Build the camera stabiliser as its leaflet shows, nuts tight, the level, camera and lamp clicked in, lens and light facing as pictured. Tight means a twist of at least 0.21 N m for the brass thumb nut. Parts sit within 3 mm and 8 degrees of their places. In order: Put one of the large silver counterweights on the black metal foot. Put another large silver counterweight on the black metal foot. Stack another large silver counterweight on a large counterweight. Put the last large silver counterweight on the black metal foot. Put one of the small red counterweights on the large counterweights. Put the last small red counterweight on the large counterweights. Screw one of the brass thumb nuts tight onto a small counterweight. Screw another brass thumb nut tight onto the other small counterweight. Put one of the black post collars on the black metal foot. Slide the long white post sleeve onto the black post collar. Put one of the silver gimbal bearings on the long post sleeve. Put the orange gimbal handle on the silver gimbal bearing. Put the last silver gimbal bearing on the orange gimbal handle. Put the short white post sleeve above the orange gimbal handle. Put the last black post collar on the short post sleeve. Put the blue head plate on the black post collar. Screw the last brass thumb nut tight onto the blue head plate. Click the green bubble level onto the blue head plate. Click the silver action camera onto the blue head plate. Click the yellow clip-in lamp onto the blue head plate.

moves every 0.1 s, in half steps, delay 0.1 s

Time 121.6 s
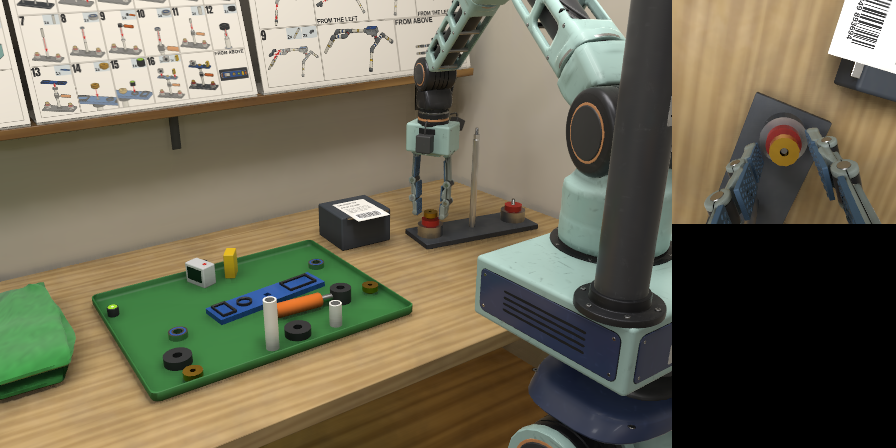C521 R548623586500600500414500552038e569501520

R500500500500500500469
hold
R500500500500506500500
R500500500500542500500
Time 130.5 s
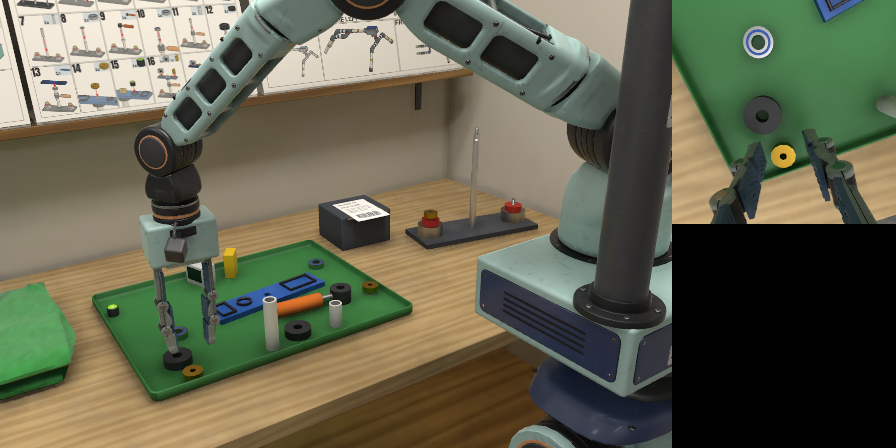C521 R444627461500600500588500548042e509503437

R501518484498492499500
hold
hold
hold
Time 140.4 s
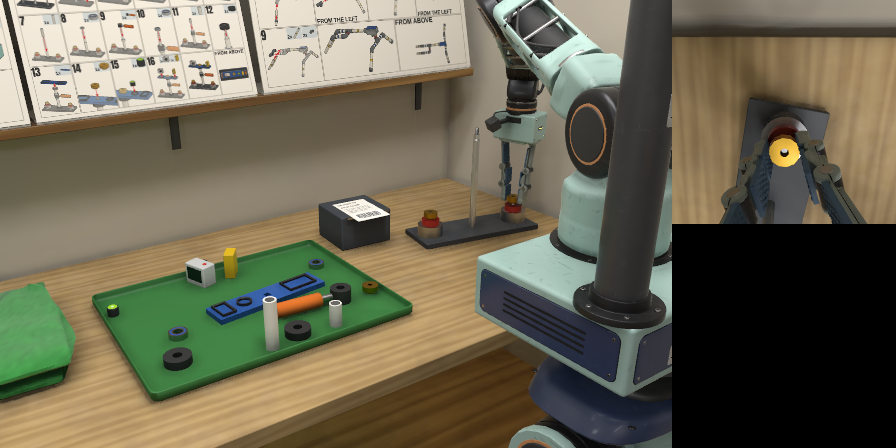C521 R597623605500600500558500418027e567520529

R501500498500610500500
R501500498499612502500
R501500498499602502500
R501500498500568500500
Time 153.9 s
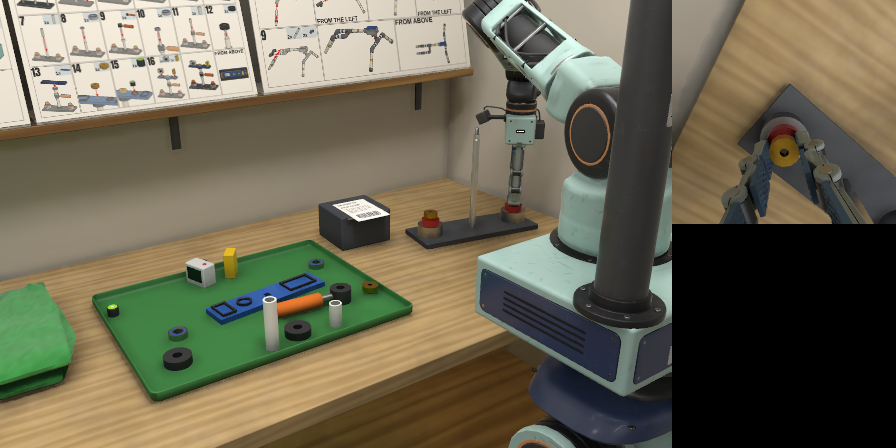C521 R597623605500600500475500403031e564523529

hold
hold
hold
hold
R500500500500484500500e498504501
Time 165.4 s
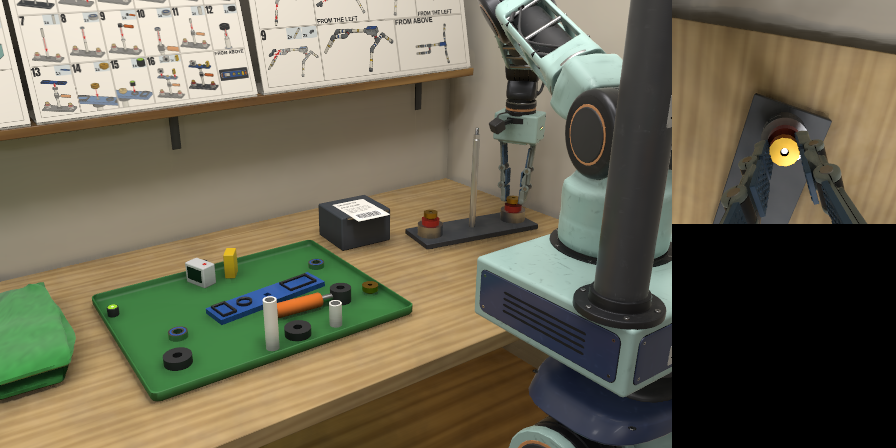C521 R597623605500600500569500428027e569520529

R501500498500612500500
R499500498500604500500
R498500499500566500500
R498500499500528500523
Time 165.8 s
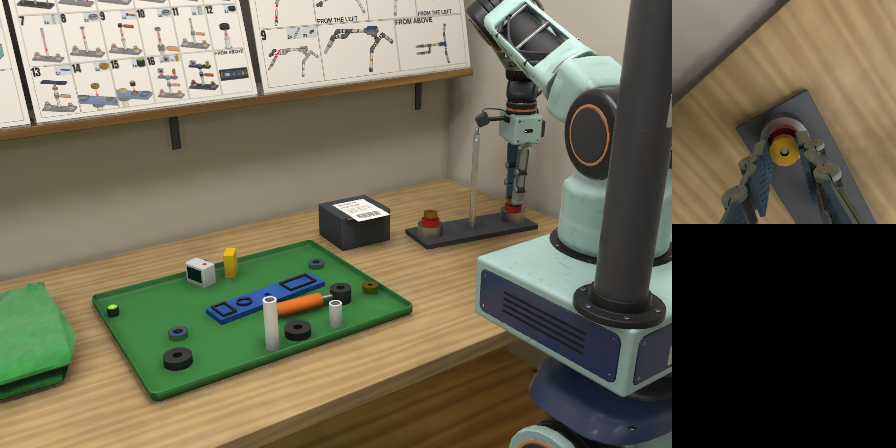C521 R597623605500600500498500400027e565523529

R500500500500508500500
hold
hold
hold
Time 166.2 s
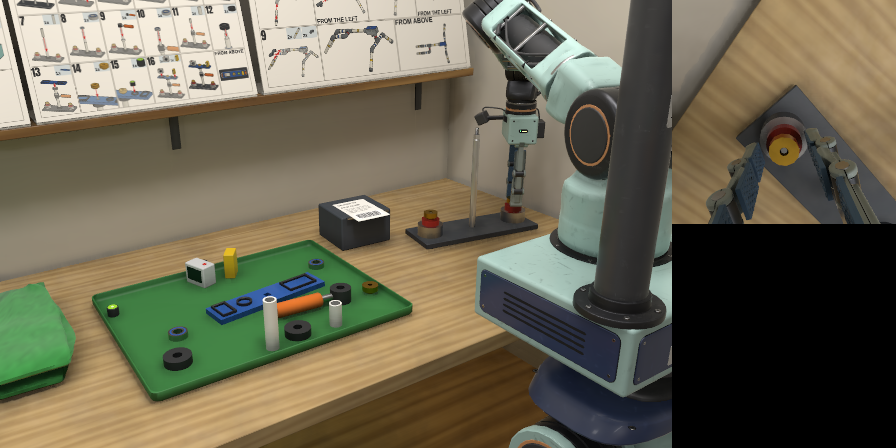C521 R597623605500600500492500400050e565523529

hold
R500498500500484500500
R500498500500462500500
R500500500500432500500e506494500
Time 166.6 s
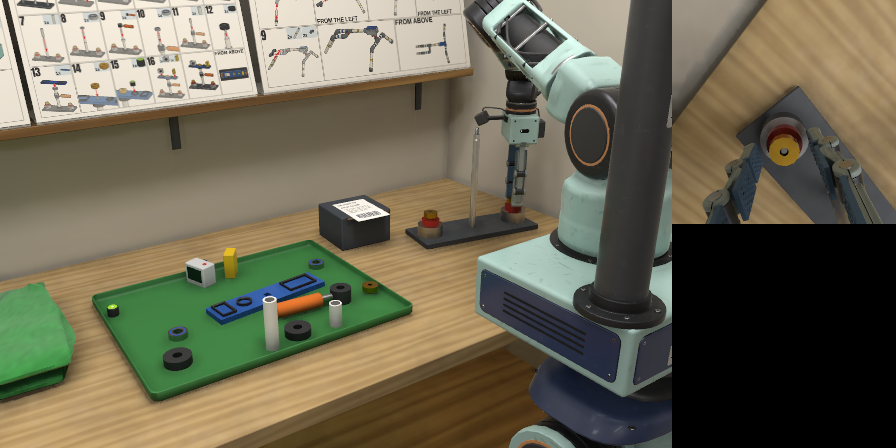C521 R597623605500600500505500400050e565522529

R500502500500404500500
R499500502500390500500
R500498500500390500500
R498500499500388500500
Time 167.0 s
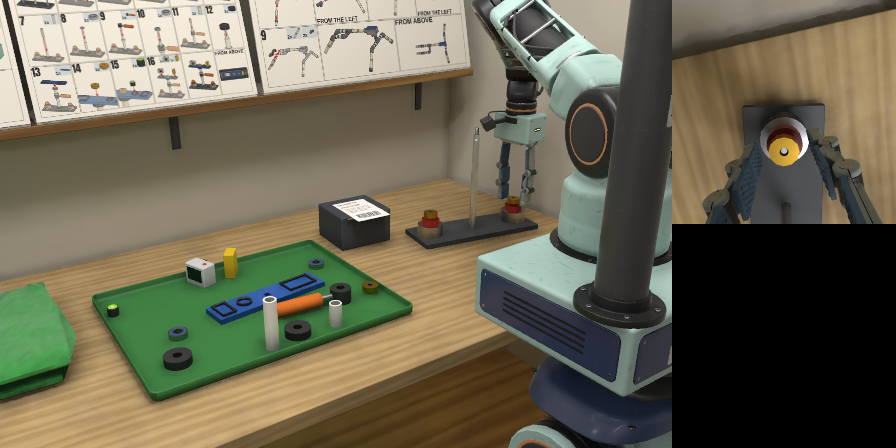C521 R597623605500600500574500432050e569519529

R500500500500390500500
R499500502500390500500e517492499
R500500500500388500500
R498500499500390500500
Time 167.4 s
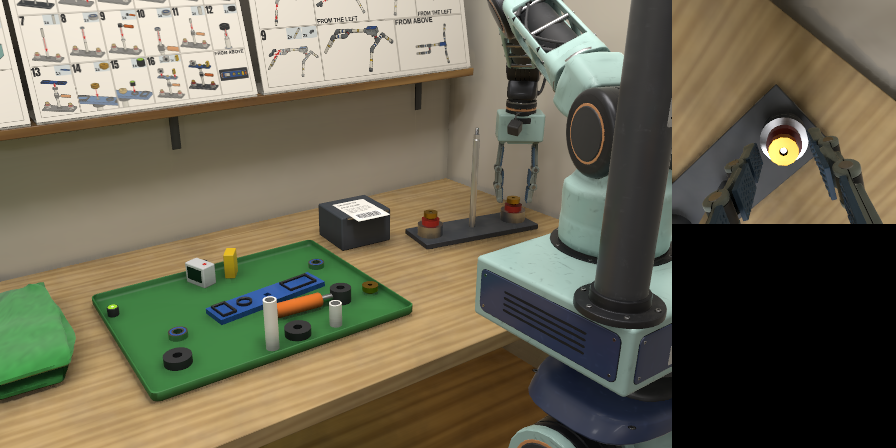C521 R597623605500600500600500510050e574517529

R500500500500390500500
R498500499500388500500
R498500499500390500500
R500500500502390501500
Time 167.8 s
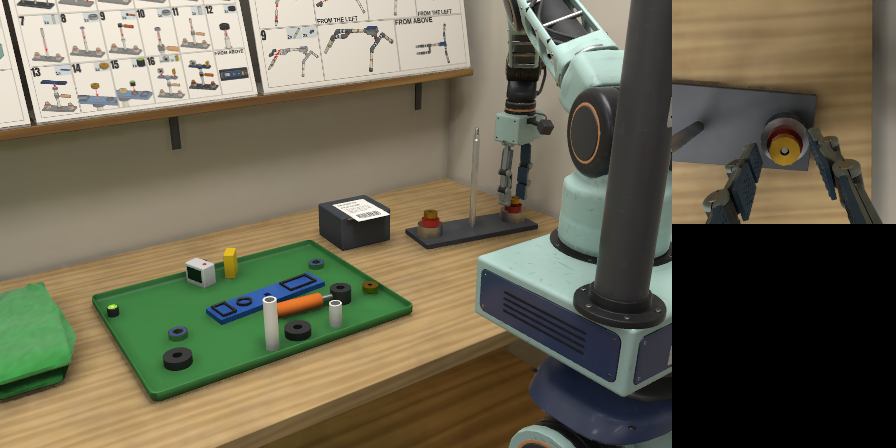C521 R597623605500600500559500581050e579515529

R500500500502392501500e520492497
R501498498501388498500
R499500498501388498500
R500500500500390500500
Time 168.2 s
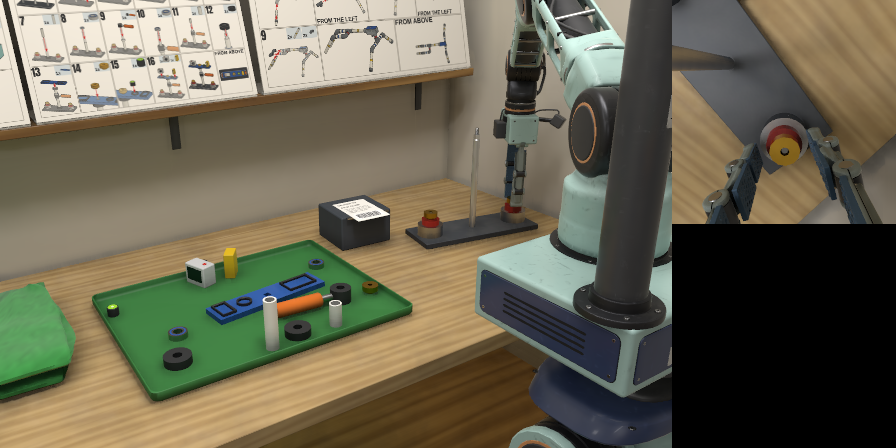C521 R597623605500600500480500598050e584513528

R500500500500398500500
R500500500500438500500
R500500500500478500500
R500500500
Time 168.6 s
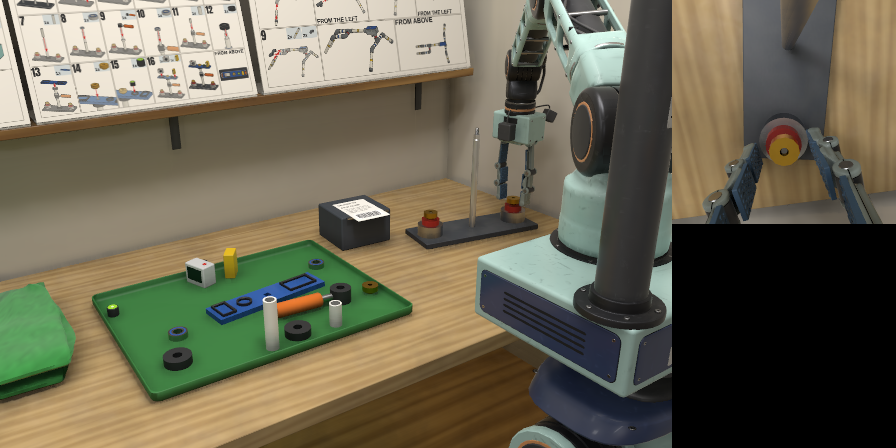C521 R597623605500600500436500577050e588513528

R500500500500500500460
R500500500500500500460
R500500500500500500460
R500500500500500500461
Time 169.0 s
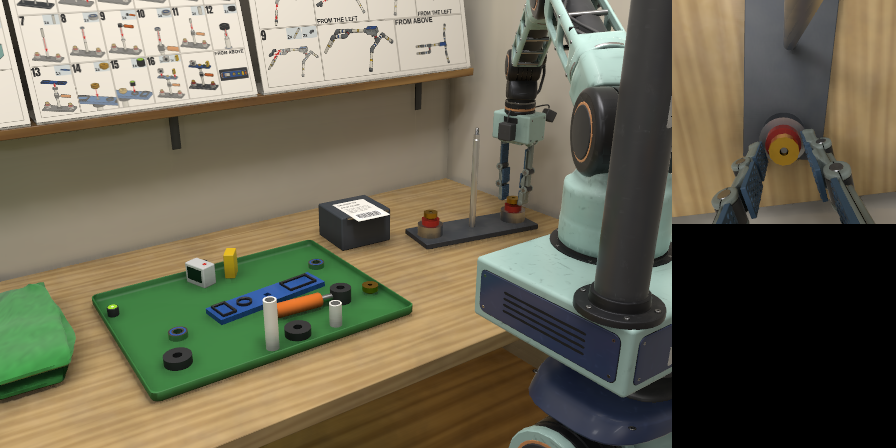C521 R597623605500600500436500577028e588513528

hold
hold
R500500500500508500500
R500500500500544500500
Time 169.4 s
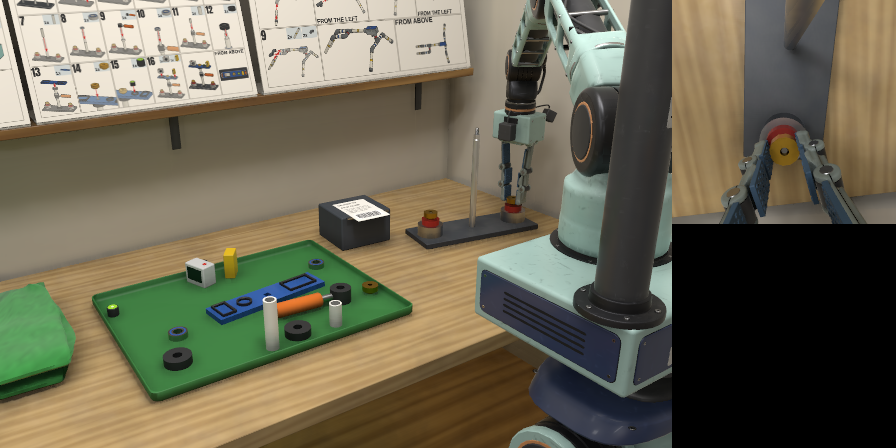C521 R597623605500600500438500578027e588513528

R500500500499582502500
R500500500499600502500
R500500500500604500500e468506503
R500500500500604500500
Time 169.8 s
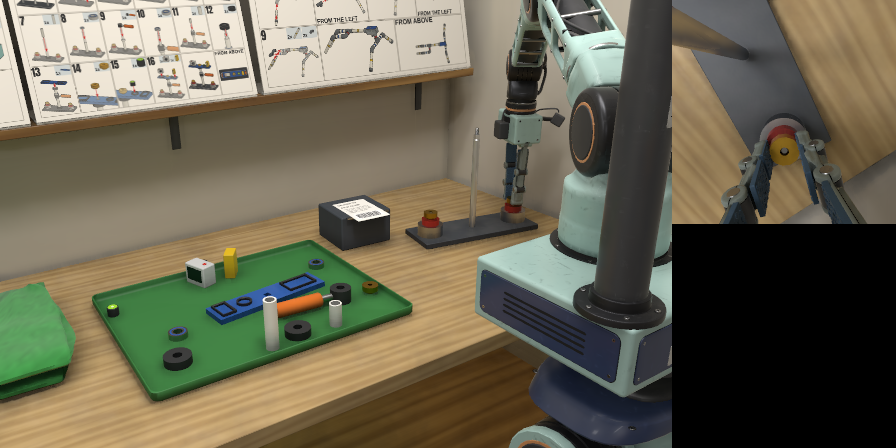C521 R597623605500600500501500600027e583513528

R500500500498604499500
R502500501498602499500
R502500501498604499500
R502500501500604500500
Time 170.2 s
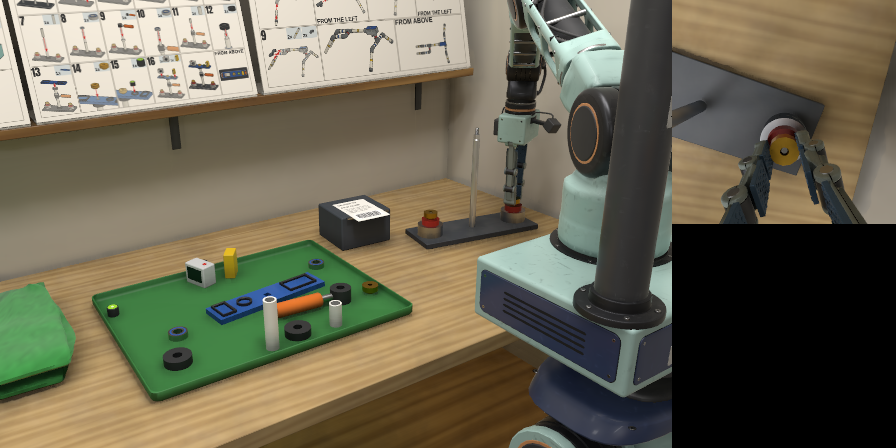C521 R597623605500600500572500570027e578515528

R502500501500602500500
R502500501499604502500e474514503
R502500499499604502500
R501500498500604500500
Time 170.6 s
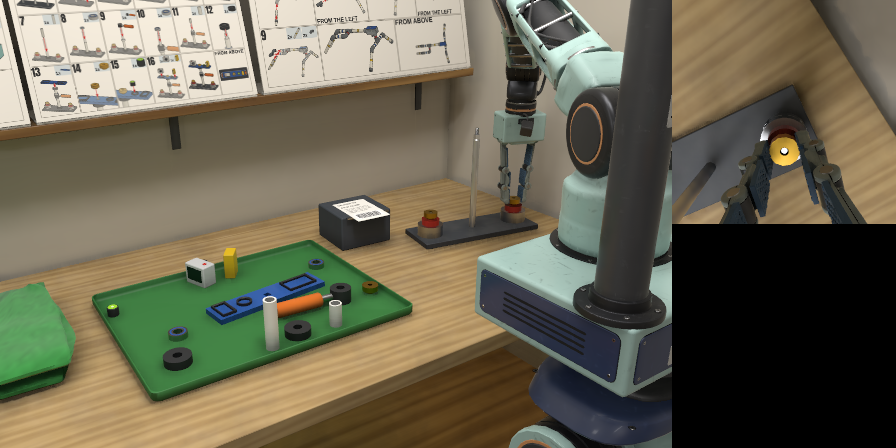C521 R597623606500600500600500499027e572517529

R501500498500602500500
R501500498499604502500
R501500498499602502500
R501500498499604502500
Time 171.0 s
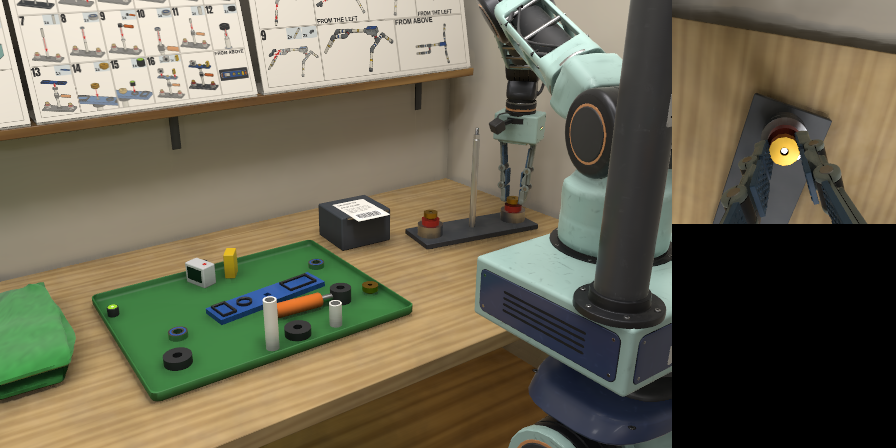C521 R597623605500600500571500429027e569519529

R501500498500604500500
R501500498500602500500e479514500
R501498498500602500500
R500498500500604500500
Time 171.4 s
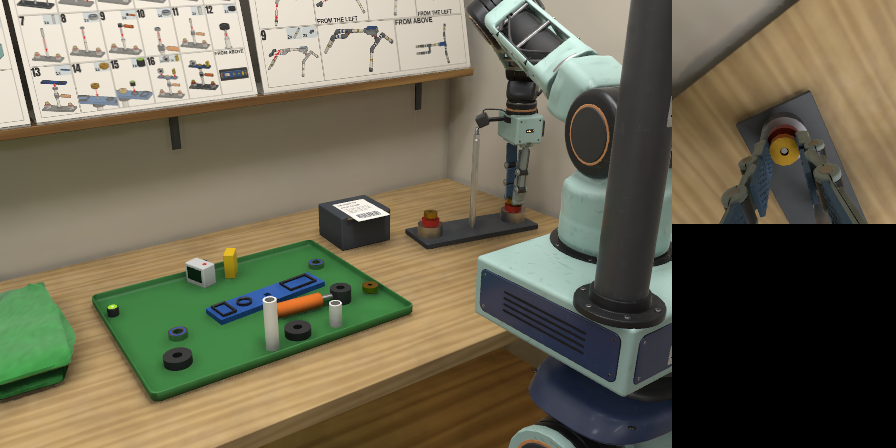C521 R597623605500600500500500400027e565522529

R500498500500602500500
R500498500499604502500e483520501
R500498500499598502500
R500498500500560500500
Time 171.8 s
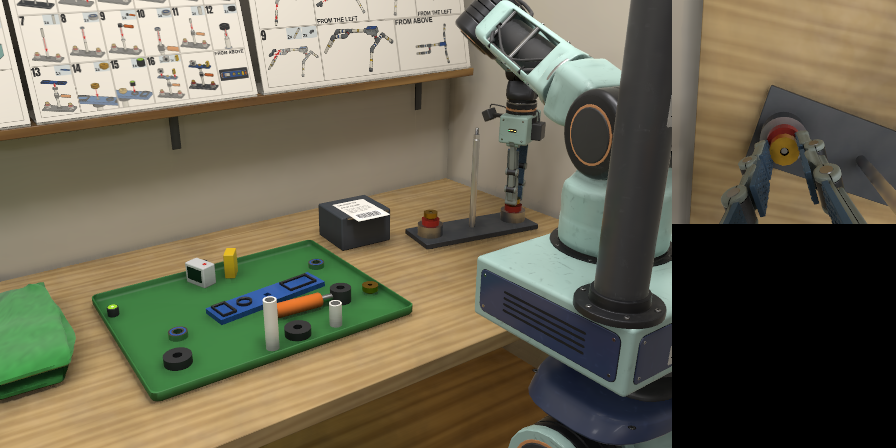C521 R597623605500600500432500427027e561526529

R500498500500524500500
hold
hold
hold
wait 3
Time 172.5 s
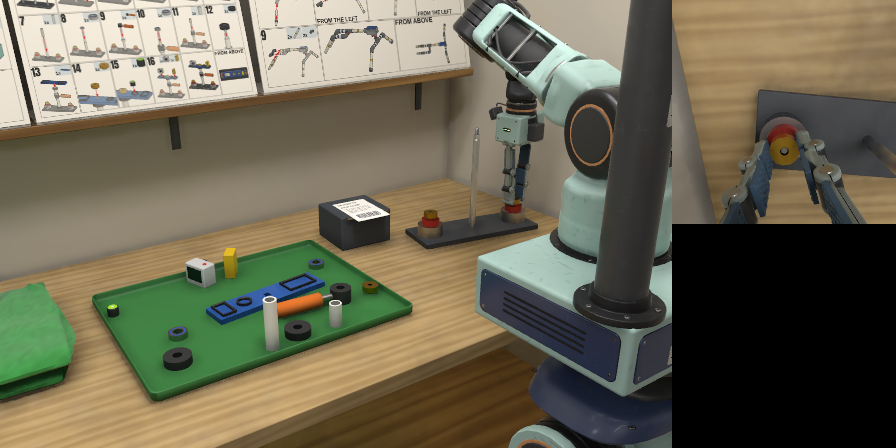C521 R597623605500600500425500433027e561526529

R500496500
hold
hold
R500496500500502500515
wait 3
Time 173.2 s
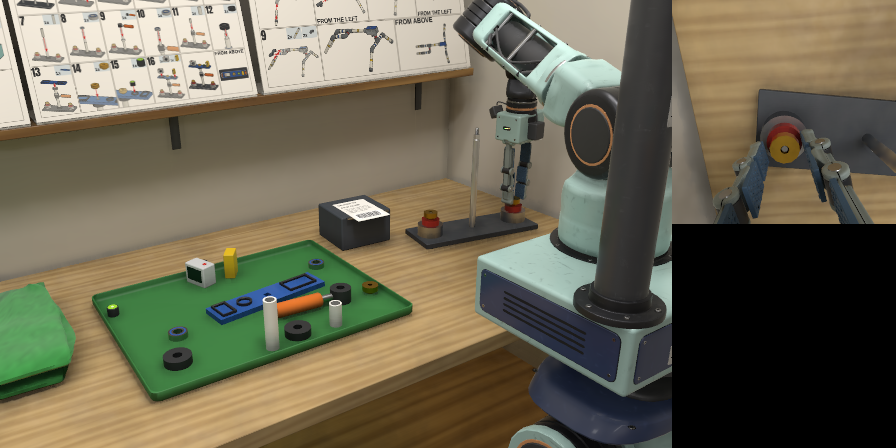C521 R597623605500600500425500434042e561526529

R500502500500476500500
R501502498500432500500
R501488498501426498500
R501466498501458498500
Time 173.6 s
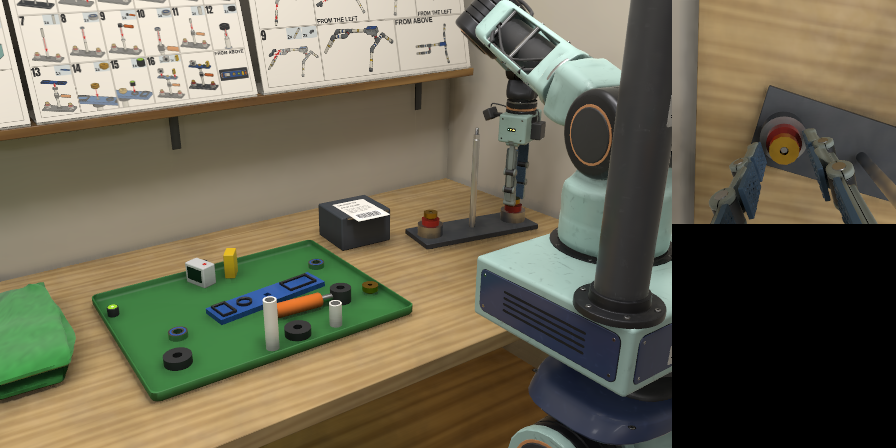C521 R597622605500600500453500412042e562524529

R495444488499484498500
R494432469497492497500
R488432447497488495500
R476444426496484491500e440434443
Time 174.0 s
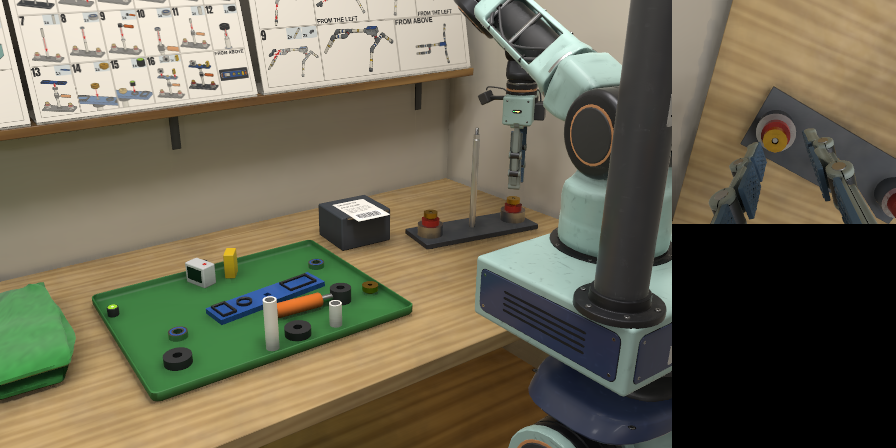C521 R596609599502600500464501407042e558512523

R459462413495480488500e426440433
R443476408495478488500e426446426
R434486412495478488500
R426496418496478486500
